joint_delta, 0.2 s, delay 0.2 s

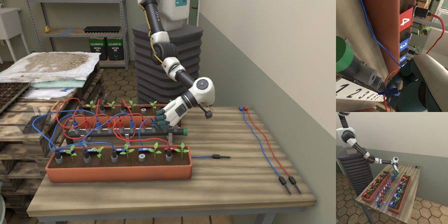R joints 30 11 47 -48 -97 33, 393 -479 91, -79 -34 -51, 47 -87 -13, 0, tips 9 38 122, 16 58 126, 7 46 63, -10 43 56, -22 42 51. Torso joints 439. Base. Camera 922 -945 586, -60 60 -53, 70 71 1

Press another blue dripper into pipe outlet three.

R498500506500498498500t510513496i503485494m500500499r500500500l501499501 B500500500
